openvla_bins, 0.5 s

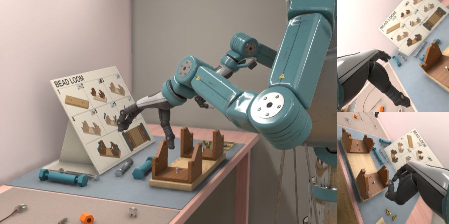R 133 -9 1686, 0 98 20, -99 3 -16, 6, tips 18 33 105, 18 64 108, 6 44 63. L -53 63 1341, -18 94 29, 84 30 -46, 96, tips 15 24 116, 21 -117 118, 4 -118 119. Base. Camera 471, 0 -98 -19

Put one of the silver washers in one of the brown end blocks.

90 143 47 127 59 116 0 128 128 129 128 128 128 128 128 128 128 128 128 128 128 128 255 128 128 128 128 128 128 128 128 128 128 128 128
